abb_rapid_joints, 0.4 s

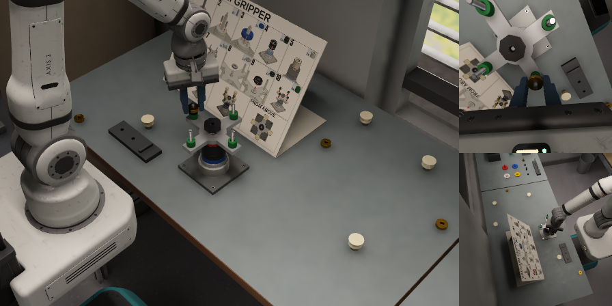R joints 7 4 134 0 41 114, 397 -40 156, -1 0 -100, -87 50 0, 25. Torso joints 517. Base. Camera -301 -833 1068, 50 49 -71, 70 -72 0
MoveAbsJ [6.6,4.3,134.5,-0.3,41.5,113.7], vmax, fine, tool0;
g_MoveTo 24.6;
Set_torso [516.9];
Set_base [0.0,0.0,0.0];

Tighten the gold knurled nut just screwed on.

MoveAbsJ [6.8,4.4,134.5,0.1,41.5,162.2], vmax, fine, tool0;
g_MoveTo 12.6;
Set_base [0.1,0.0,0.0];
